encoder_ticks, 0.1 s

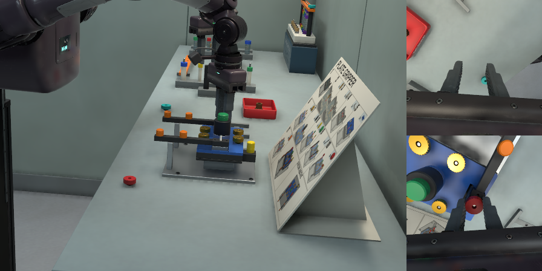R joints 115 0 -116 74 -71 31 -52, 523 28 102, 0 0 -100, -59 81 0, 26. L joints 145 54 -133 110 -84 28 88, 441 304 182, 0 0 -100, -74 -67 0, 36. Torso joints 677. Base. Camera 653 -1411 525, -12 94 -32, 99 14 6
3352,2046,730,2894,1235,2396,1455,26,3696,2662,531,3303,1089,2372,3053,36,677,0,0,2048

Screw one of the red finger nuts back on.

3356,2046,724,2899,1242,2400,1767,0,3696,2662,531,3302,1089,2372,3053,36,677,0,0,2048
